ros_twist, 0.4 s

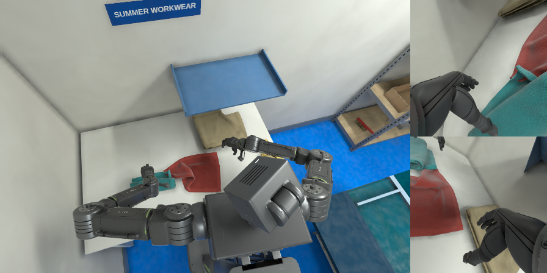R 458 -82 128, 0 0 -100, 73 68 0, 61, tips 12 2 105, 18 76 105, 3 76 105, -10 77 102, -23 78 91. L 379 364 86, 7 19 -98, -99 -7 -9, 81, tips 12 10 103, 18 -89 104, 3 -89 105, -10 -90 102, -24 -88 86. Base. Camera 2 187 1214, 45 -12 -88, -15 -99 6

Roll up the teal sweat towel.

right_twist: {linear: {x: 0.000, y: 0.000, z: 0.000}, angular: {x: 0.00, y: 0.00, z: 0.00}}
right_gripper: {position: 0.061}
right_thumb: {thumb_x: 0.000, thumb_y: 0.000, thumb_z: 0.000}
right_index: {index_x: 0.000, index_y: 0.000, index_z: 0.000}
right_middle: {middle_x: 0.000, middle_y: 0.000, middle_z: 0.000}
right_ring: {ring_x: 0.000, ring_y: 0.000, ring_z: 0.000}
right_little: {little_x: 0.000, little_y: 0.000, little_z: 0.000}
left_twist: {linear: {x: -0.062, y: -0.021, z: -0.058}, angular: {x: 0.01, y: 0.07, z: -0.07}}
left_gripper: {position: 0.080}
left_thumb: {thumb_x: 0.000, thumb_y: 0.000, thumb_z: 0.000}
left_index: {index_x: 0.000, index_y: 0.000, index_z: 0.000}
left_middle: {middle_x: 0.000, middle_y: 0.000, middle_z: 0.000}
left_ring: {ring_x: 0.000, ring_y: 0.000, ring_z: 0.000}
left_little: {little_x: 0.000, little_y: 0.000, little_z: 0.000}
cmd_vel: {linear: {x: 0.000, y: 0.000}, angular: {z: 0.000}}
